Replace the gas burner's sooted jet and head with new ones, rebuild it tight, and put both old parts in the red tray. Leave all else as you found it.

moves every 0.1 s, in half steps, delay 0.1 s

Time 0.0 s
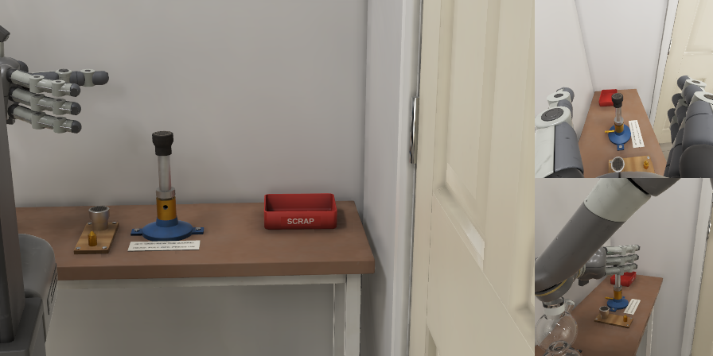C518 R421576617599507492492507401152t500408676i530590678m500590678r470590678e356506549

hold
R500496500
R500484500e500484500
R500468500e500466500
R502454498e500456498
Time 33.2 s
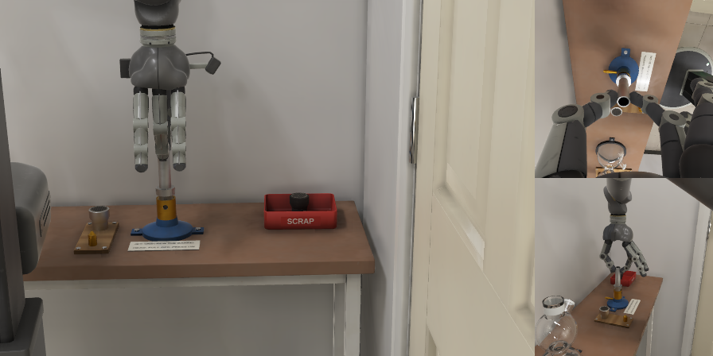C518 R453601620499600500518500402015t500479675i530605671m500517678r470606671e369502578

R502498500500384500500
R502498500500384500500i500496502r500495502
R502498500502384500500
R502498502500384500500r500497501e551456472
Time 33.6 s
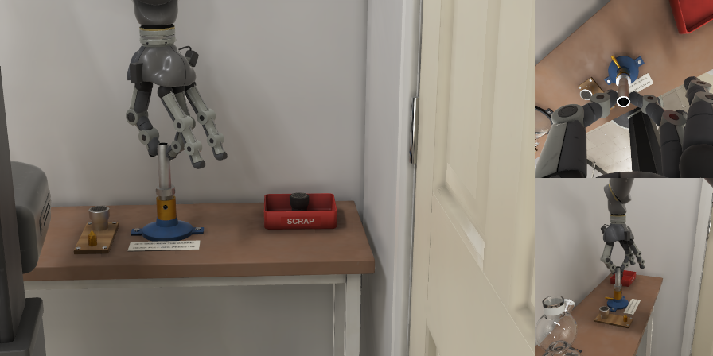C518 R453601620500600500588500452015t500479675i530598675m500517678r470599675e378489572

R502498502500384500500i500498500r500496502
R502498502500384500500
R502498502500384502500i500498501e546472477
R500498502500384502500
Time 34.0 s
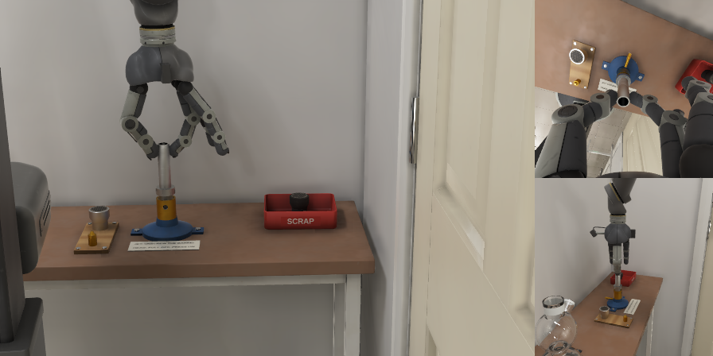C518 R453601620500600500592500539015t500479675i530596676m500517678r470595676e389479565

R500498502500384500500
R500498500500386500500
R500498500500388500500
R500498500500388502500
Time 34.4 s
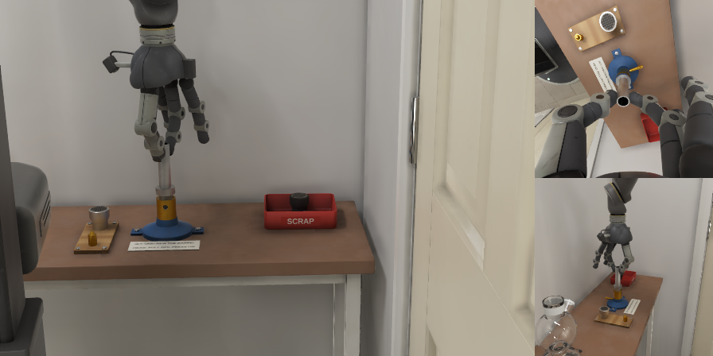C518 R453601620501600500528500596015t500479675i530595676m500517677r470595677e399474560

R500498500500388502500e531490486
R500498500500390500500
R498498500500390500500
R500498500500390500500
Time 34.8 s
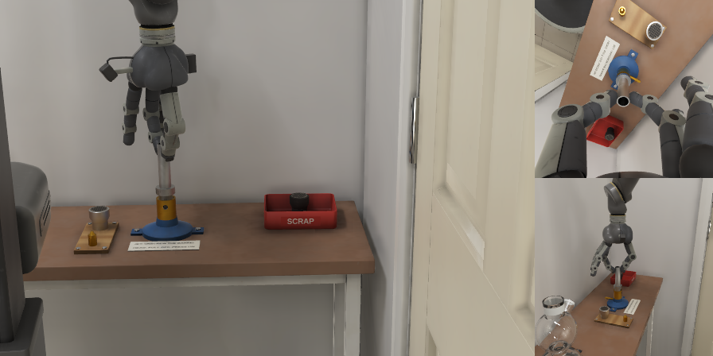C518 R453601620500600500445500584015t500479675i530595677m500517678r470595677e407472556

R500498498500390500500
R500498498498394500500
R500498498498396500500
R500498498500394500500
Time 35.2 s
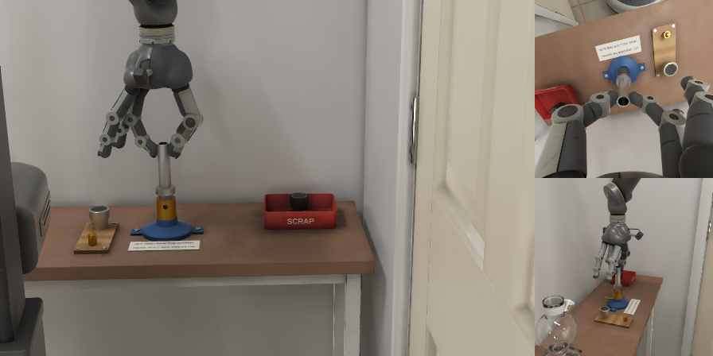C518 R453600620500600500401500516015t500479675i530595677m500517678r470595677e413470553

R500498498500398500500t500515494m500476490
R502498498500418500500t500505498m500492497e513498495
R502498498500442500500t500499500m500501500
R500500498500468500500t500498500m500502500
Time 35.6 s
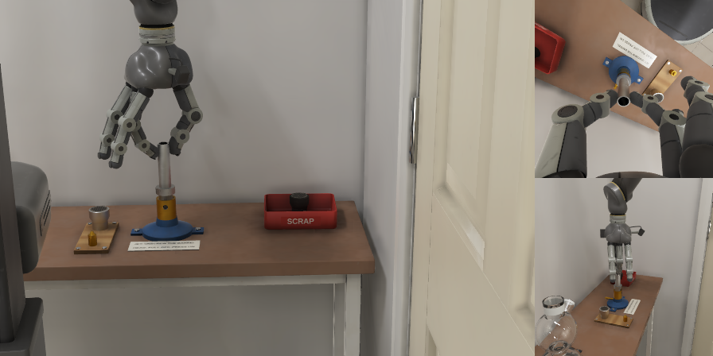C518 R453600620500600500414500449016t500479675i530595677m500518678r470595677e418470550

Rt500497500m500502500
R500500500t500496500m500503500
Rt500494500i500514492m500506499r500515492
Rt500497500i500520488r500522487
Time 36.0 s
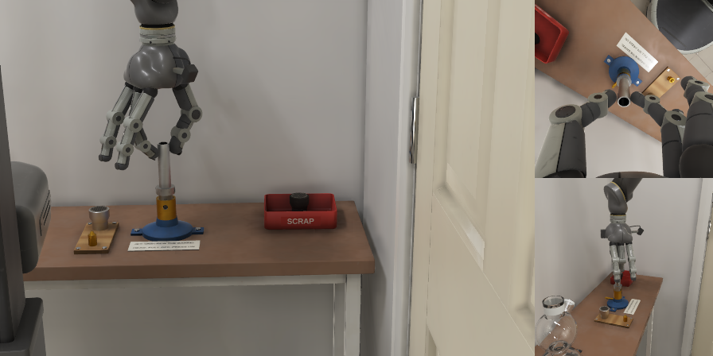C518 R453600620500600500419500442023t500475675i530595676m500521678r470595677e419470550

Rt500498500i500521487m500503500r500523486
R500500500500504500500i500516489r500516489
R500500500500522500500i500511491r500510492
R500500500500546500500i500507494r500505495
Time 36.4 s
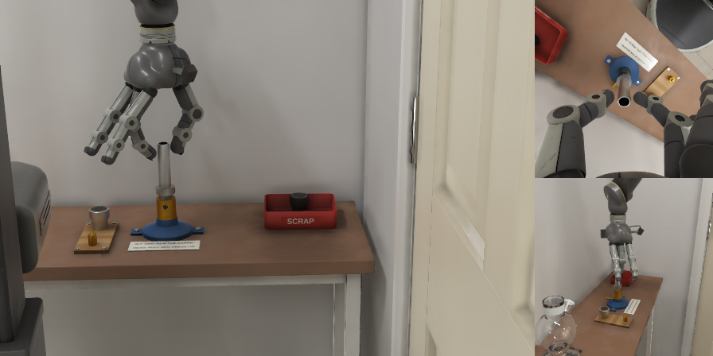C518 R453600620500600500417500445030t500473675i530618662m500526678r470620661e419470550

R498500500500574500500i500505496r500503497
R498500500500596500500r500505496
R500500500500604500500r500503497
R500500500500606500500r500504496
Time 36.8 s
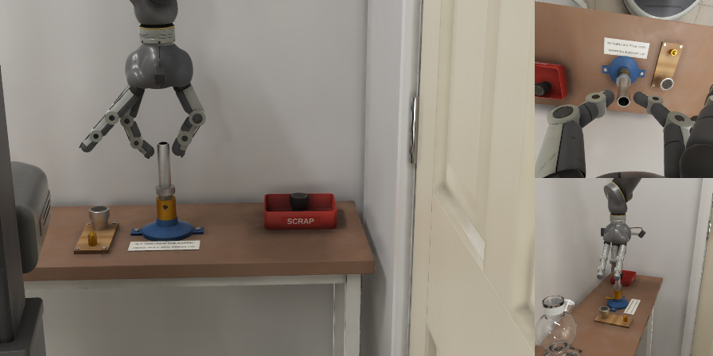C518 R453600620500600500400500502030t500473675i530625657m500525678r470622659e416470552

R500500500500606500500e469506514
R500500500500608500500
R500500502500610500500
R502500500500610500500
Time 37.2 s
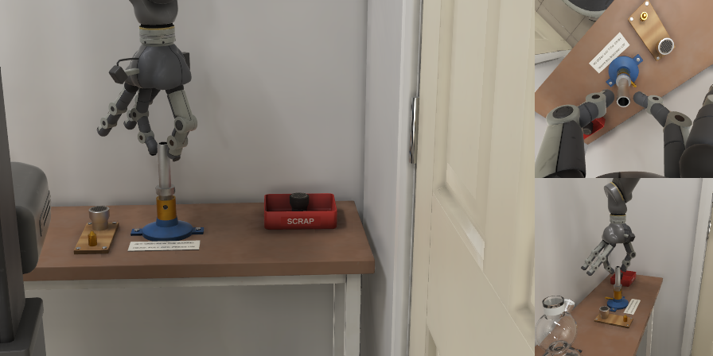C518 R453600620500600500434500576030t500473675i530625657m500525678r470625657e409471554

R502500500500610500500
R500500500500610500500e463512519
R500500500500610500500
R500500500500614500500
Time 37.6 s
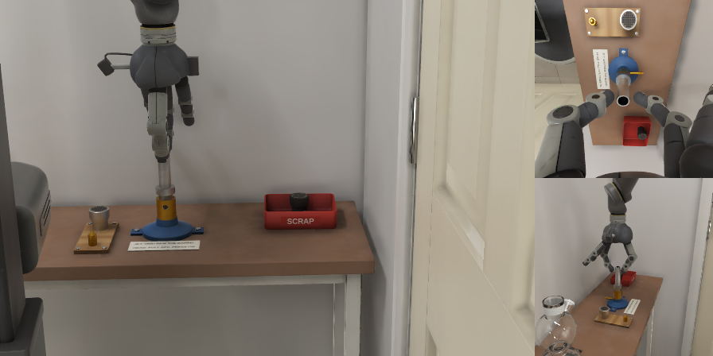C518 R453600620500600500514500599030t500473675i530625657m500525678r470625657e403473558

R500500498500616500500
R500500498500614500500
R500500500500614500500e452528525
R500500500500616500500
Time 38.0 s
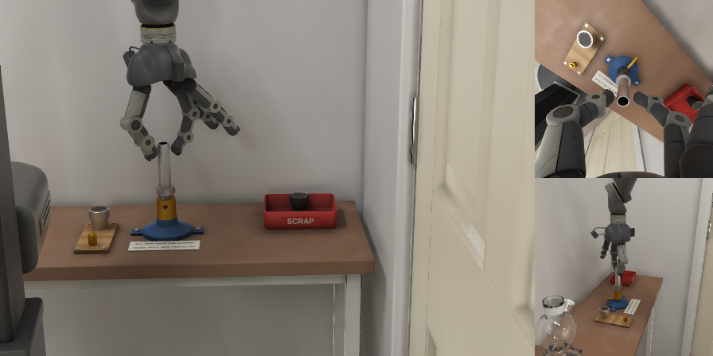C518 R453600620500600500585500552030t500473675i530625657m500525678r470625657e394477562

R500500500500616500500
R500500498500616500500
R500500498500616500500e448544532
R498502500500614500500
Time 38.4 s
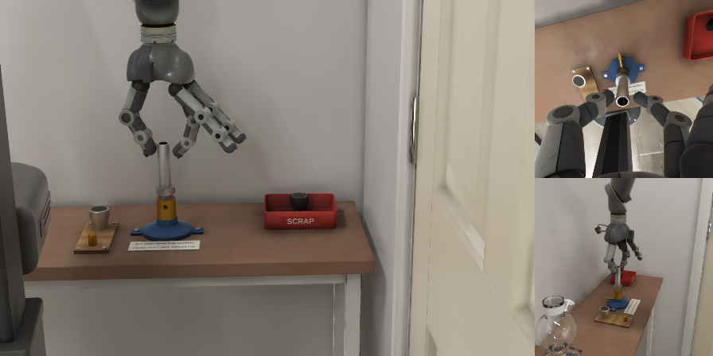C518 R453600620500600500594500465030t500473675i530625657m500525678r470625657e383484568

R498502500500614500500
R500500500500616500500
R500500500500616500500
R500502500500614500500e459570530
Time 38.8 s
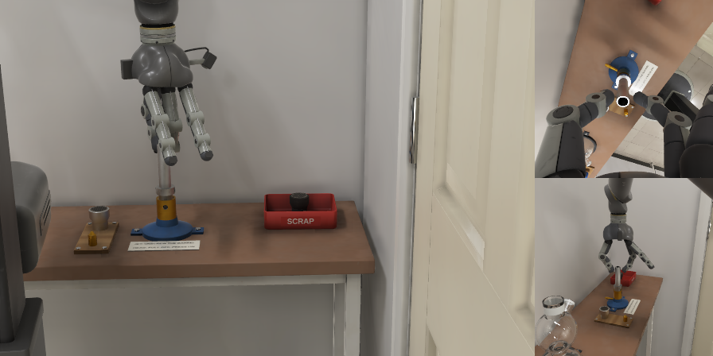C518 R453600620500600500531500405030t500473675i530625657m500525678r470625657e372496575

R500502500500614500500
R500500500500616500500
R498500500500616502500
R500500500500614502500
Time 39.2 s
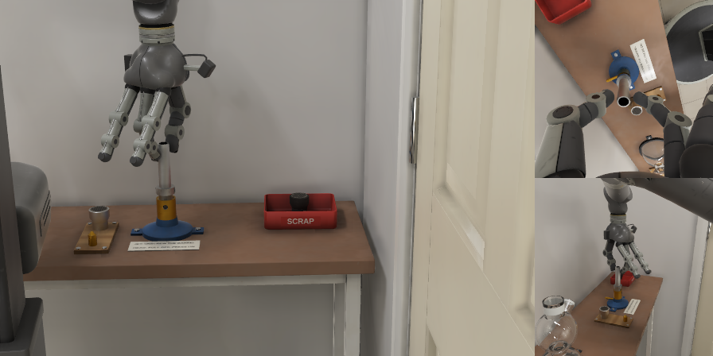C518 R453600620500600500446501416030t500473675i530625657m500525678r470625657e364511581

R502500500500606500500t500504500m500495500
R500502502500580500500
R500502500500550500500m500495500
R502500498500522500500t500504500m500495500
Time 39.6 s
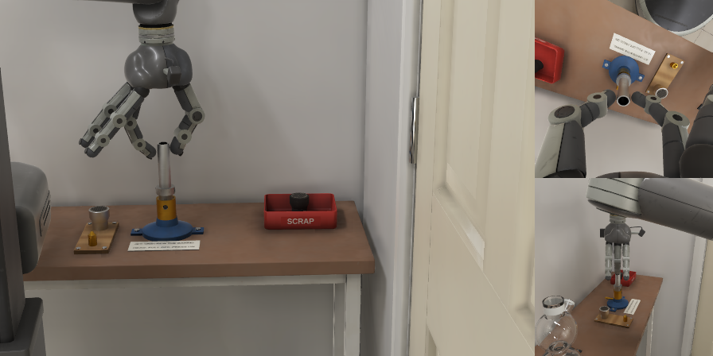C518 R453600620500600500404500471023t500475675i530625657m500522678r470625657e360525586

Rt500504500m500495500
Rm500499500
R500500500500500500500t500501500m500497499
Rt500508497i500498502m500485494r500496504
Rt500515494i500494505m500473488r500493506
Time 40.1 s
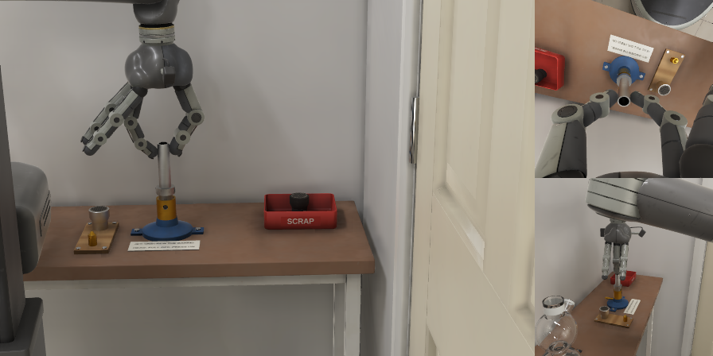C518 R453600620500600500403500477018t500478676i530625657m500520678r470625657e360527586

R500500500500490500500t500519491i500491508m500468484r500493506
R500500500500470500500t500519492i500491507r500492506
R500500498500444500500t500519492i500492506r500492506
R500498498500414500500i500492506r500492506
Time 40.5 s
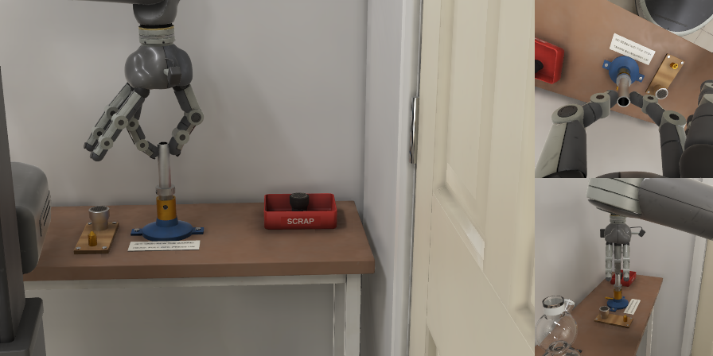C518 R453600620500600500408500461015t500480675i530616665m500517677r470616664e360525586

R502498498500392500500i500492505r500492505e518434481
R502498498500384500500i500492505m500470485r500492505
R502498498500384500500i500495503r500492505
R502498500500384500500i500494503r500492505
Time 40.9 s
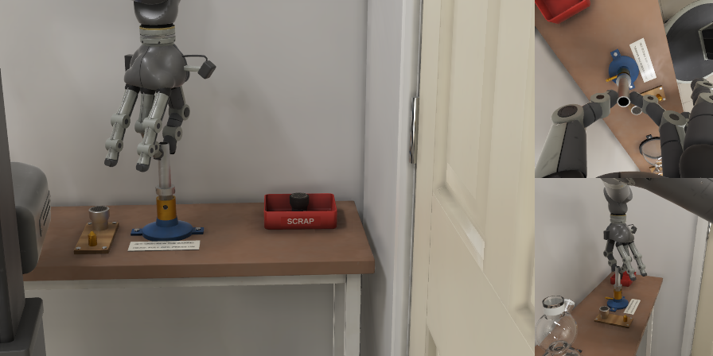C518 R453600620500600500465500406015t500480675i530606671m500517677r470607670e364511582

R502498500500384498500i500494503r500492504
R502498500500386498500
R502498500500386500500i500495502r500496502
R502498500500384500500i500495502r500496502
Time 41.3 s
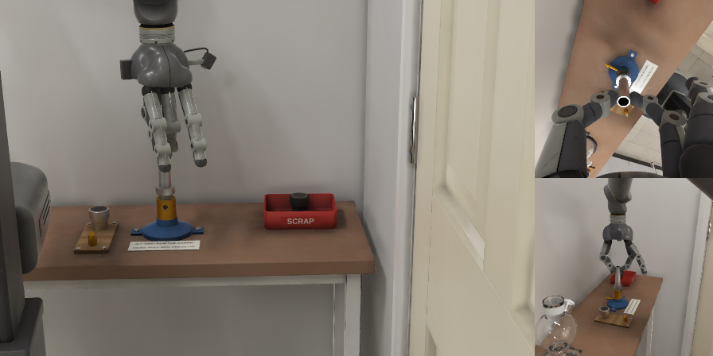C518 R453600620500600500551500414015t500480675i530600674m500517677r470598675e372496575

R502500500500384500500e546450473
R502500500500384500500i500497501
R502498500500384500500
R502498500500384500500
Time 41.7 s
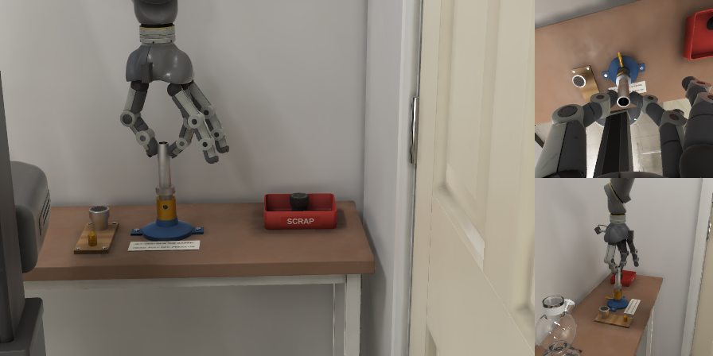C518 R453600620500600500599500487014t500480675i530595676m500517677r470595676e383484569

R502500502500384502500e546472477
R502500502500384502500
R502498502500386500500
R500500500500384500500
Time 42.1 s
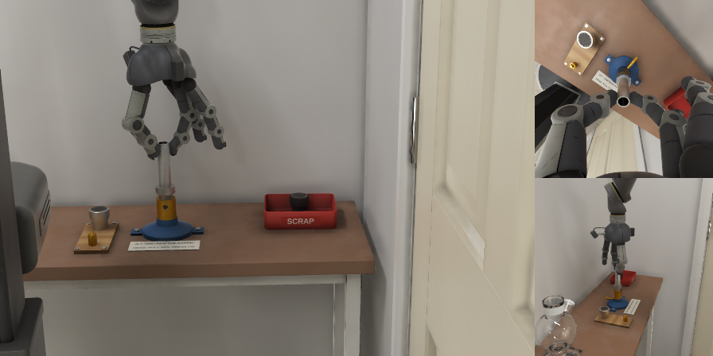C518 R453600620500600500573500569014t500479675i530595676m500517677r470595677e394477563

R500500500500384500500
R500500500500388500500
R500498500500390502500e531490486
R500498500500390502500
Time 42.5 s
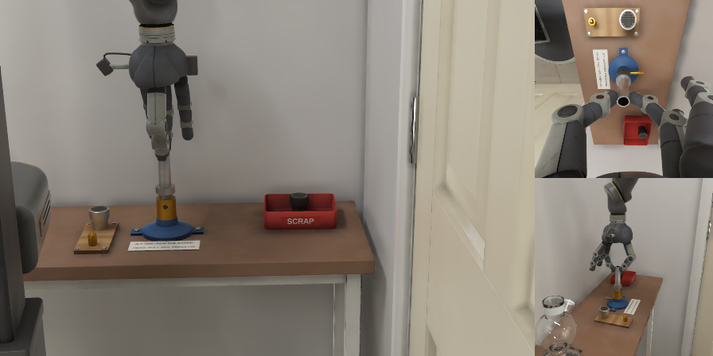C518 R453600620500600500494500600014t500479675i530595676m500517677r470595677e403473558

R500498500500390500500
R500498500500390500500
R500498500498390500500
R500496500500392500500
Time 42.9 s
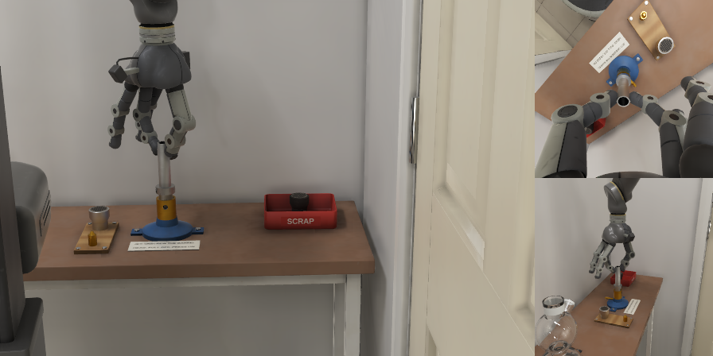C518 R453600620500600500420500561015t500479675i530595676m500517677r470595677e410471554

R498498498500394500500
R499498496500396500500
R500498498498396500500e520498492
R500498500498410500500
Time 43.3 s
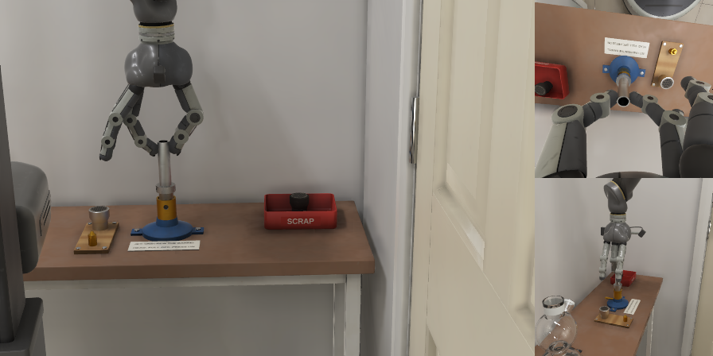C518 R453600620500600500401500483015t500479675i530595676m500517677r470595677e416470551

R498500500500432502500
R500500498500458500500
R500498498500484500500
hold
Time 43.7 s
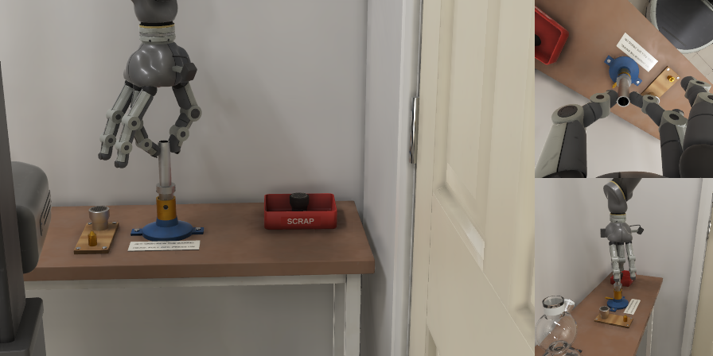C518 R453600620500600500419500442015t500479675i530595676m500517677r470595677e419470550

hold
R500496500500500500500
R500486500
R500474500
R500458500
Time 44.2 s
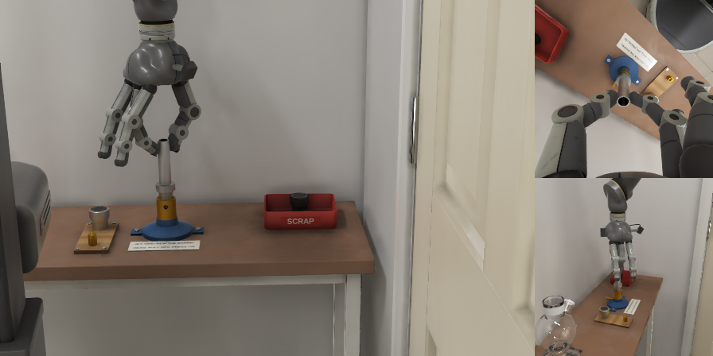C518 R453598620500600500419500442015t500479675i530595676m500517677r470595677e419469549

R502448498500504500500
R516458491500526500500
R534478483500550500500
R550496476500570500500
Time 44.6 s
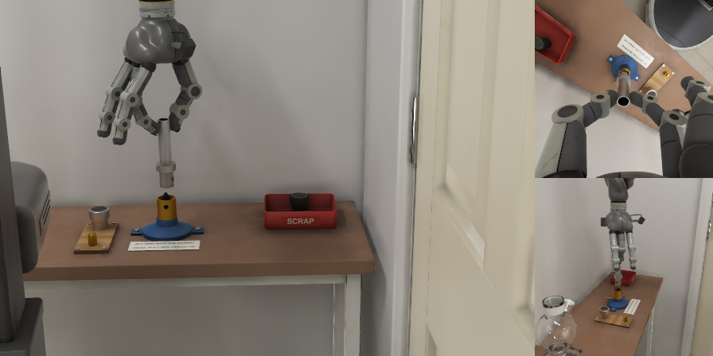C518 R454589619500600500414500449015t500479675i530595676m500517677r470595677e417466544

R561508470500586500500
R568522465500594500500
R573530464500598500500e509516524
R575538462500602500500e510520531
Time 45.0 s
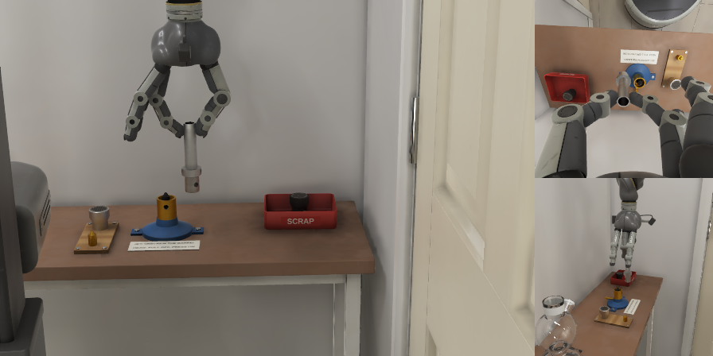C518 R467591612500600500400500509015t500479675i530595676m500517677r470595677e419467545

R575540462500600500500
R573542464500596498500m500471486
R566544467500590498500
R553542472500576500500
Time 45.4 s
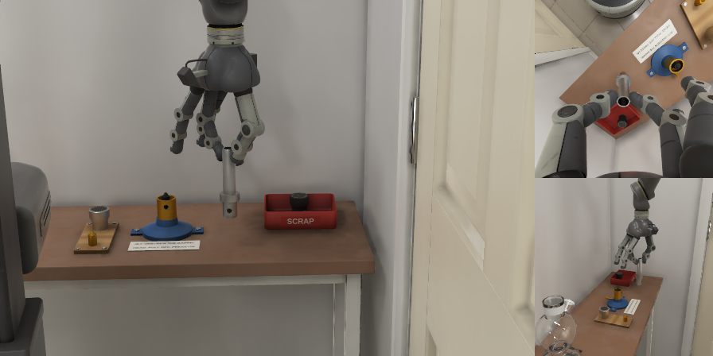C518 R483600604500600500434500575015t500479675i530595676m500517677r470595677e423472552

R539538477500560500500
R521532488500534498500
R507526497
R498518500
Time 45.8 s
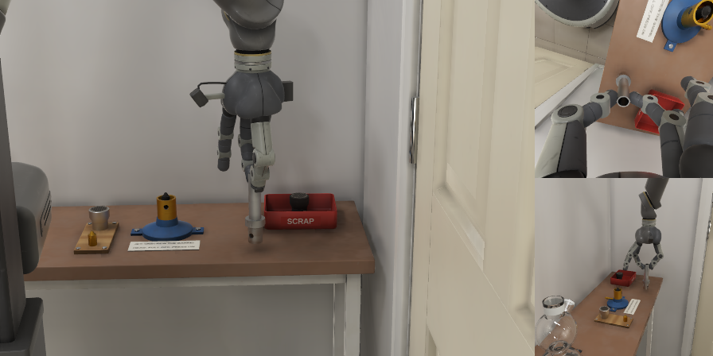C518 R492609599500600500475500597015t500479675i530595676m500517677r470595677e427478559

R500510500
hold
R498500500
hold
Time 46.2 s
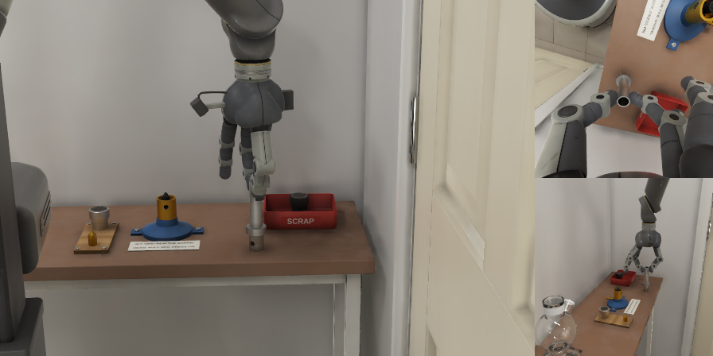C518 R492612599500600500475500597015t500479675i530595676m500517677r470595677e428479560

hold
R500502500t500515494m500477491
Rt500505498m500492497
Rt500499500m500501500
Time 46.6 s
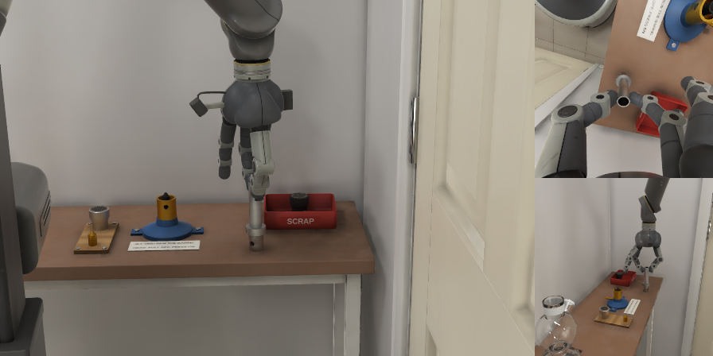C518 R492612599501600500474500597015t500479675i530595676m500517678r470595677e428479560

Rt500498500m500502500
Rt500497500m500502500
Rt500498500
R500498500t500496500m500503500
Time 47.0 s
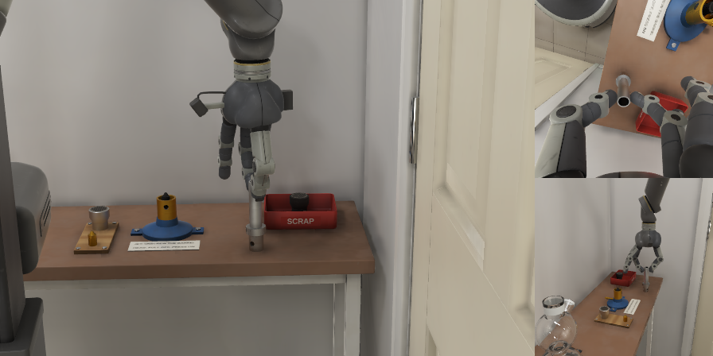C518 R492612599500600500474500597020t500477675i530595676m500520678r470595677e428479560

R500492500t500492500i500514493m500508500r500515492
R500482500i500517491r500522487
R500472500t500496501i500521488r500522486
R498464500500504500500i500518488r500515490
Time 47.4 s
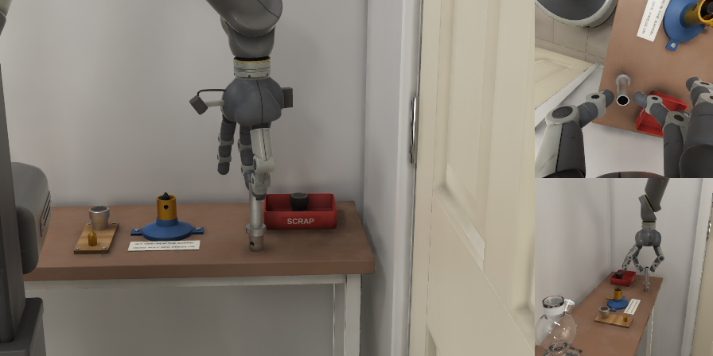C518 R492610599500600500474500597032t500471675i530605671m500526678r470606671e427478559

R487462505507524497500i500513490r500510492e468480485
R471466512513546495500t500496500i500507494m500505500r500507494
R456472517517564495500t500495500i500504496
R447478520519578498500i500504496
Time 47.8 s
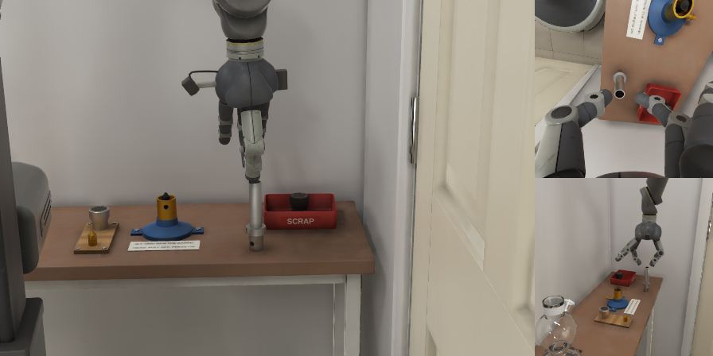C518 R489602601503600505492495600036t500469676i530621660m500529678r470622659e421473555

R442488525520588502500m500502500
R439498530522592504500i500505496
R434510531522594511500
R432520531523596515500i500503497
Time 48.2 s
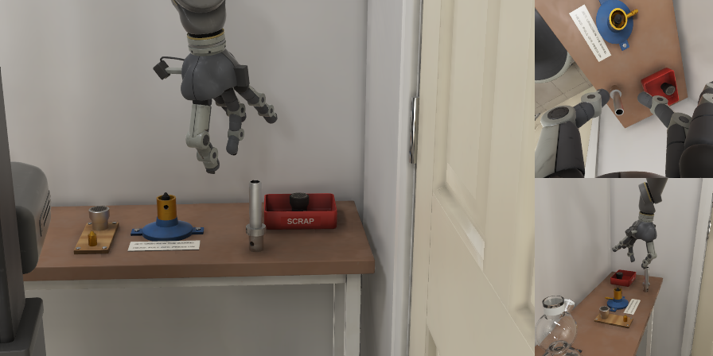C518 R477599607510598516554481582045t500465676i530622660m500533678r470624657e408469551

R434530531523598519500e443512519
R434540531522596521500
R441548529520590522500
R450550524518582522500
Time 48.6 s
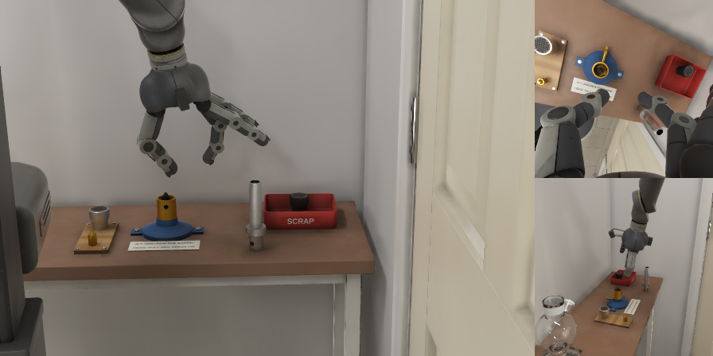C518 R462606614513596525596482519045t500465676i530625657m500533678r470624657e396471555

R461552519516570522500
R471552514513556517500
R484546507508532510500
R493538503503510505500t500504500m500497500
